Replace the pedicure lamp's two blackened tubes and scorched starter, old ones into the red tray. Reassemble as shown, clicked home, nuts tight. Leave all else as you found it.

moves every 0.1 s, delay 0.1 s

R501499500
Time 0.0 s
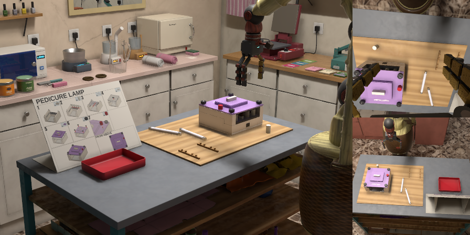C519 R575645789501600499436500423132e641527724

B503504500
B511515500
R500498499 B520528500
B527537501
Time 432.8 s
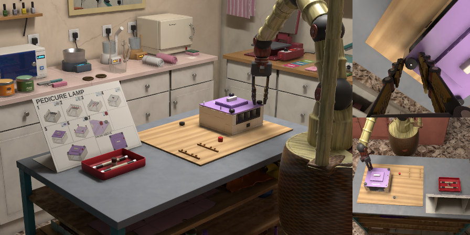C519 R594682851500600500401500484035e619551768

R501498499500440499500
R501498499500440499500
R500498498500439499500
R500498498500439500500
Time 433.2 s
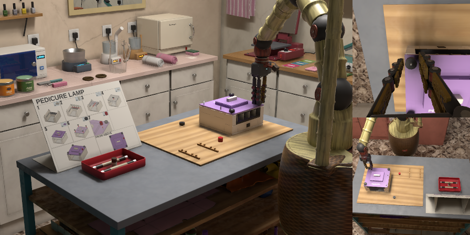C519 R595682851500600500438500421035e619552768

R500498499501439500500
R500498499501439500500
R500498498501439499500
R500498498500439499500
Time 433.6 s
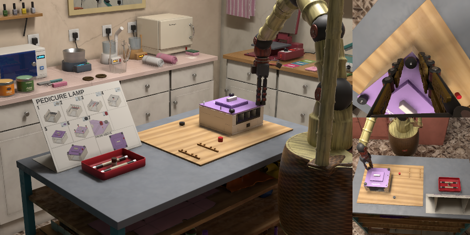C519 R595682851500600500519500402035e619551768

R500498498500439499500
R500498499500441500500
R500498499500451500500
R501498499500464500483
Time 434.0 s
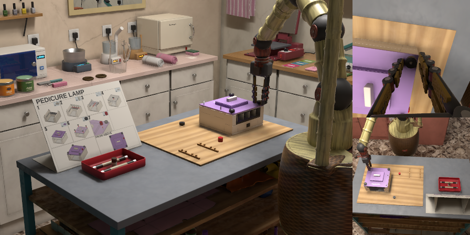C519 R595682851500600500586500448035e618551768

R500498498501480500500
R500498498
hold
hold
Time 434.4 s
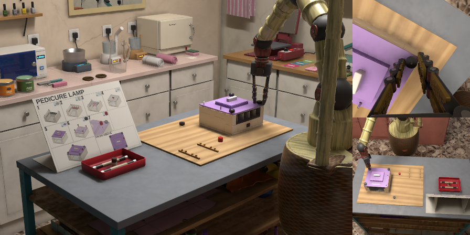C519 R595682851500600500596500471027e619551768

hold
hold
hold
R501499499500502500504
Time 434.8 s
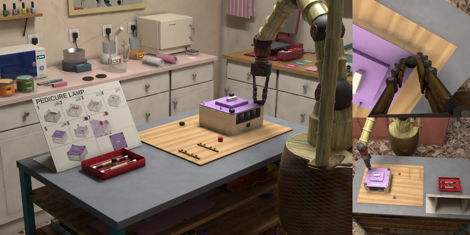C519 R595682851500600500596500471025e619551768

R501499499500512500500
R501499499500525500500
R501499499500541500500
R501499498500553501500
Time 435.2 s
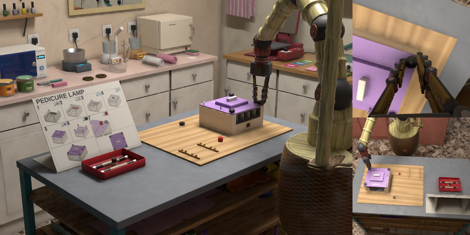C519 R594682851500600500586500450025e619551768

R501499498500560501500
R501499498500562501500
R501499498500562501500
R501499498500562501500
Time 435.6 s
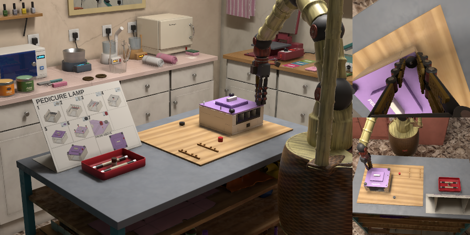C519 R594682852500600500511500401025e618551768

R501499497500562501500
R501499497500562501500
R501499497499561501500
R501499497499561501500
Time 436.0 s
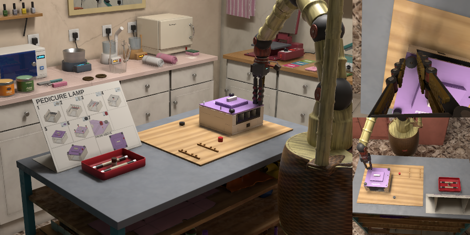C519 R594682852500600501440500420025e619551768

R501499496499562501500
R501499496499562501500
R500499496499562501500
R500499496499562501500
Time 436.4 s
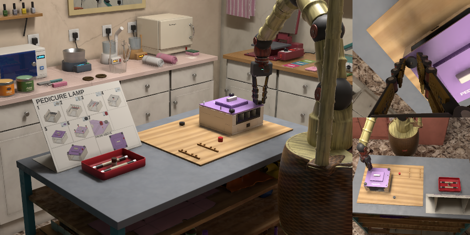C519 R595682852500600501400500493025e619551768

R500499496499562501500
R500499496499561501500
R499499497500561501500
R499498497500562501500
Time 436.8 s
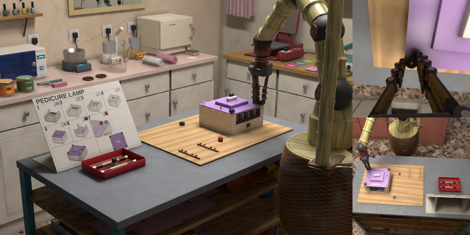C519 R595682852501600500437500578025e618551768

R499498497500562501500
R499498497500562502500
R499498497500562502500
R499498498500560501500
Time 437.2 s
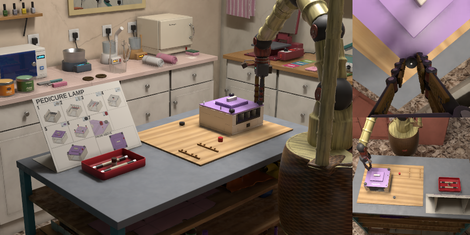C519 R595682852500600500507500600025e618551768

R499498498500550500500
R499498498500537500510
R499498498500520501500
R499498498500508501500
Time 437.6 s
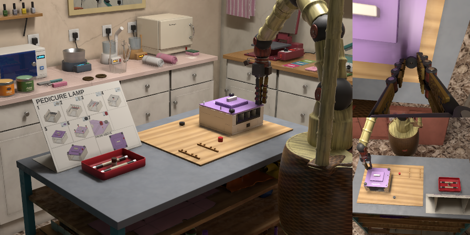C519 R595682851500600500565500576025e618552768

hold
hold
hold
hold
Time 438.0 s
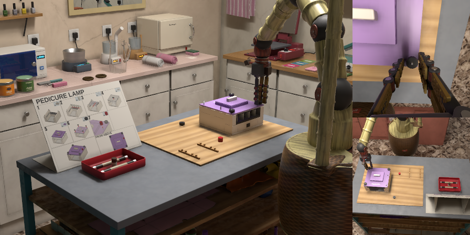C519 R594682851500600500567500574036e619551768

hold
R501498499
hold
hold
hold
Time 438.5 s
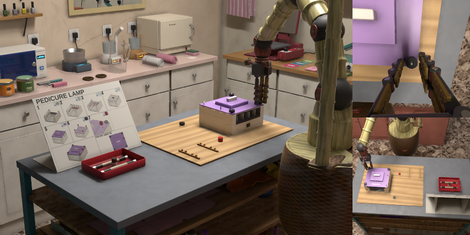C519 R595682851500600500567501574035e619552769

R500498498501488499500
R500498498501474499500
R500498498500458500500
R500499499500447500500
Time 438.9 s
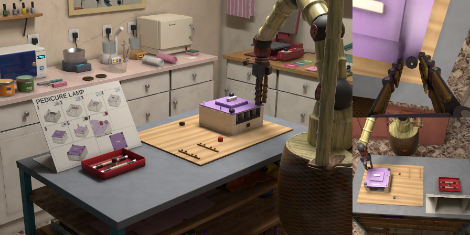C519 R595682851500600500540500592035e619551768

R501499499500441500500
R500498498500439499500
R500497498500439499500
R500498499501439499500
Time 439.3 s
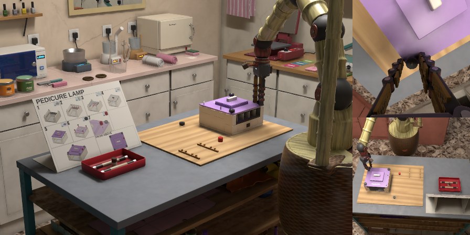C519 R595682851500600500468500595035e619552768

R501498499500439500500
R501498498500439500500
R500498499500439500500
R500498498501439499500
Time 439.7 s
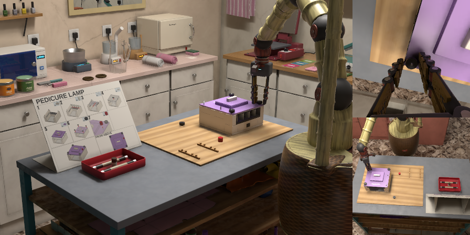C519 R595682851500600500407500537035e619551768

R500498498500439499500
R500498498500439499500
R500498499500439500500
R500498499501439500500
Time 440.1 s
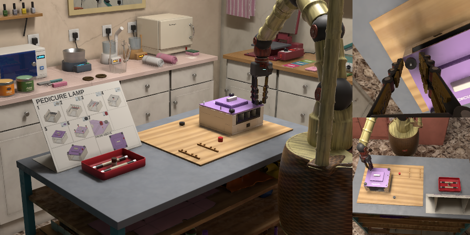C519 R595682851500600500417500445035e619552768

R501498499501439500500
R501498498500439499500
R500498498500439499500
R499498499500439499500
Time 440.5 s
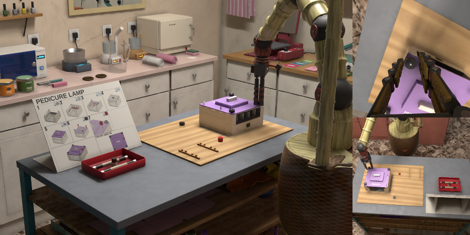C519 R595682851500600499487499401035e619552768

R500498499501439500500
R500498499501439500500
R501498498501439500500
R500498498500441499500
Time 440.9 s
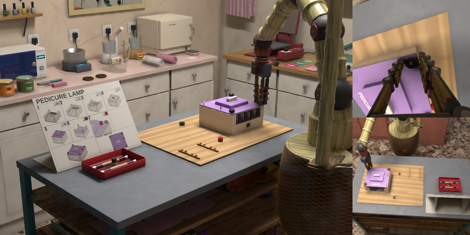C519 R595682851500600500559500419035e619551768

R500498498500451499500
R500498499500464500481
R500498499500481500500
R501498498500493500500
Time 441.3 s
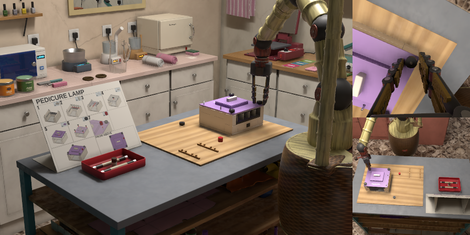C519 R595682851500600500595500470035e619552768

R500498498
hold
hold
hold
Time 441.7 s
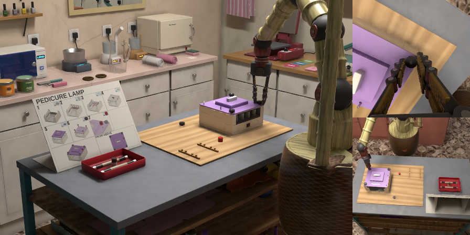C519 R595682851500600499596500471026e618552768

hold
hold
hold
R501498499501512500500
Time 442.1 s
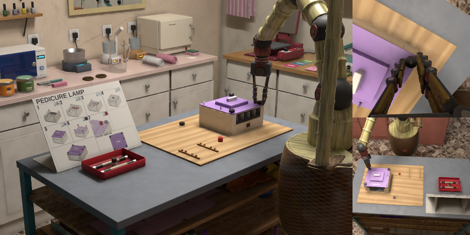C519 R595682851500600500596500471025e619552768

R501498499501526500500
R501498499500542500500
R501498499500553501500
R501498498500560501500
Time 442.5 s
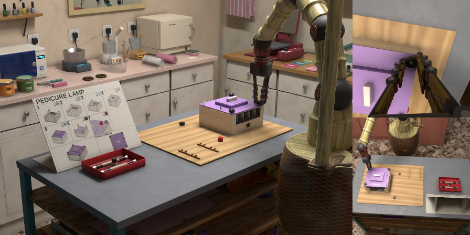C519 R594682851500600500576500435025e618552768

R501498498500562501500
R501498498500562500500
R501498498500561500500
R502498497500561500500
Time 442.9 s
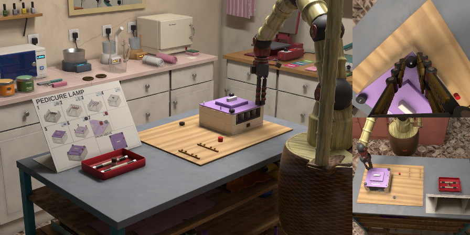C519 R594682852500600500490500401025e618552768

R502498497500561501500
R502498497500562501500
R501498496500562500500
R501498496499562500500
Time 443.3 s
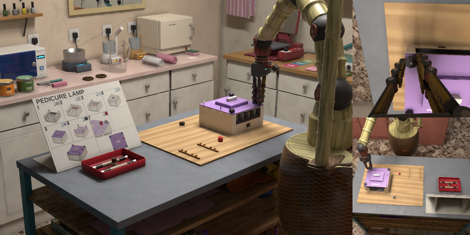C519 R594682852500600500418500443025e619551768

R501498496499561501500
R501498496499561501500
R501498496499561501500
R500498496499562501500
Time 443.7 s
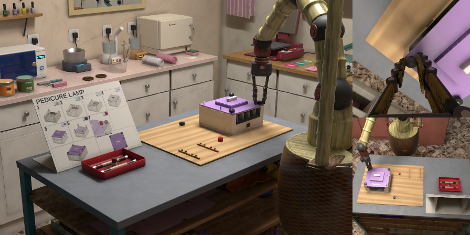C519 R595682852500600500403500525025e619551768

R500498496499562501500
R500498496500562502500
R499498496500561502500
R499498496500561501500
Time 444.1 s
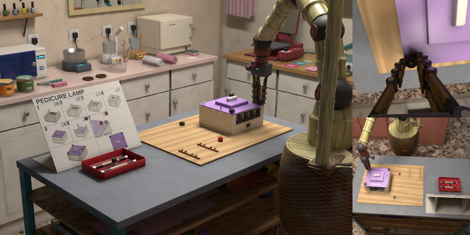C519 R595682852500600500446500584025e619551768

R499498497500561501500
R499498497500562501500
R499498497500560501500
R499498497500550501500
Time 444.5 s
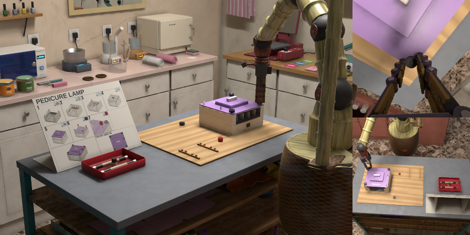C519 R595682851501600500529500596025e618552768

R499498498500537501500
R499498498500521501500
hold
hold
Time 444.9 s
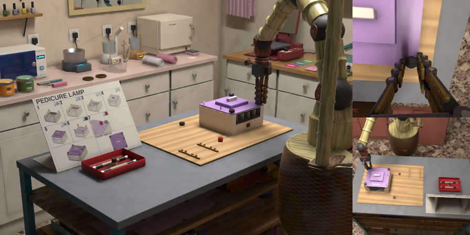C519 R595682851500600500566500575025e619552768

hold
R500498498500507500500
R500498498500513500500
R500498498500516500500
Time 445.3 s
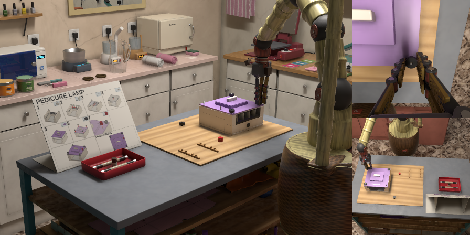C519 R595682851500600500572500569025e619552768

R500498498500515500500
R500498498500511500500
hold
hold
